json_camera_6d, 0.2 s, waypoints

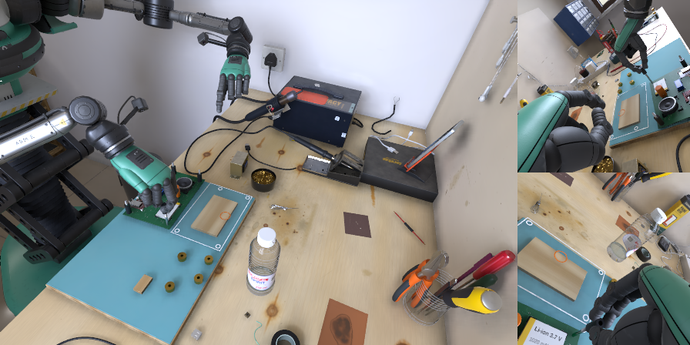R -201 64 633, -1 79 61, 91 26 -31, 3, tips 15 38 124, 24 55 125, 6 56 125, -10 43 56, -22 41 51. L -83 -176 809, -8 94 32, 2 -32 95, 0, tips 32 -78 95, 29 -110 121, 6 -41 64, -10 -37 59, -22 -37 54. Base. Camera 558, 7 -77 -64
{"right": {"position": [-0.201, 0.064, 0.633], "rotation": [0.406, -0.556, 0.725, 0.914, 0.259, -0.313], "gripper": 0.003, "thumb": [0.015, 0.038, 0.124], "index": [0.024, 0.055, 0.125], "middle": [0.006, 0.056, 0.125], "ring": [-0.010, 0.043, 0.056], "little": [-0.022, 0.041, 0.051]}, "left": {"position": [-0.083, -0.176, 0.809], "rotation": [-0.997, -0.079, -0.004, 0.022, -0.322, 0.946], "gripper": 0.000, "thumb": [0.032, -0.078, 0.095], "index": [0.029, -0.110, 0.121], "middle": [0.006, -0.041, 0.064], "ring": [-0.010, -0.037, 0.059], "little": [-0.022, -0.037, 0.054]}, "base": [0.000, 0.000, 0.000]}

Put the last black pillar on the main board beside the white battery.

{"right": {"position": [-0.202, 0.065, 0.635], "rotation": [0.406, -0.557, 0.725, 0.914, 0.259, -0.313], "gripper": 0.000, "thumb": [0.016, 0.045, 0.122], "index": [0.023, 0.051, 0.123], "middle": [0.006, 0.052, 0.123], "ring": [-0.011, 0.043, 0.056], "little": [-0.021, 0.041, 0.052]}, "left": {"position": [-0.083, -0.176, 0.809], "rotation": [-0.997, -0.079, -0.004, 0.022, -0.322, 0.946], "gripper": 0.000, "thumb": [0.033, -0.078, 0.094], "index": [0.029, -0.110, 0.121], "middle": [0.006, -0.041, 0.064], "ring": [-0.010, -0.037, 0.059], "little": [-0.022, -0.037, 0.055]}, "base": [0.000, 0.000, 0.000]}
